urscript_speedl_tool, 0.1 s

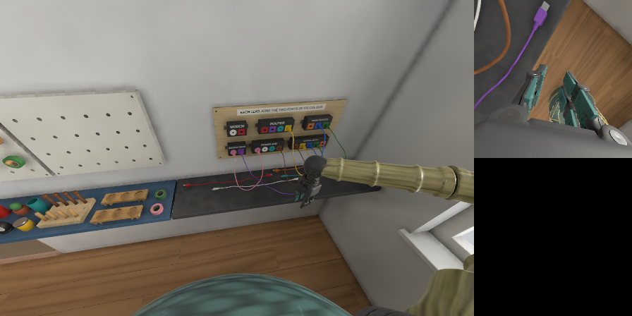R 312 645 446, 5 100 3, 42 1 -91, 33. Base. Camera 1435, 0 65 76, 100 0 0

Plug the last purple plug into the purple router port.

speedl(in_tool([0.168, -0.137, 0.065, -0.05, -0.09, 0.47]), a=5)
rq_move(168)
set_base([0.000, 0.000, 0.00])
